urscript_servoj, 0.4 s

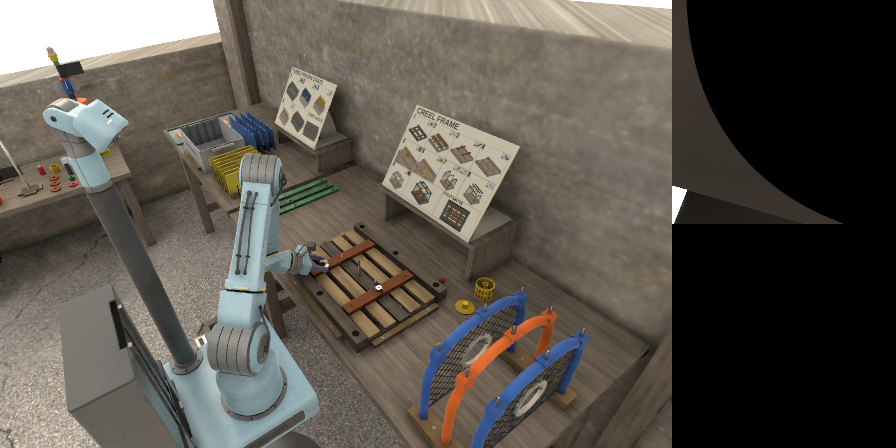R joints -46 45 13 133 -128 82 -28, 419 250 56, 83 -27 -49, 31 95 0, 46. Torso joints 497. Base. Camera -10 -622 950, 39 70 -60, 84 -54 -8
servoj([-0.8018, 0.7895, 0.2261, 2.3299, -2.2404, 1.4292, -0.4894])
rq_move(92)
set_torso([0.497])
set_base([0.000, 0.000, 0.0000])

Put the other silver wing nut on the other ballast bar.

servoj([-0.8029, 0.7912, 0.2251, 2.3312, -2.2444, 1.4316, -0.4831])
rq_move(39)
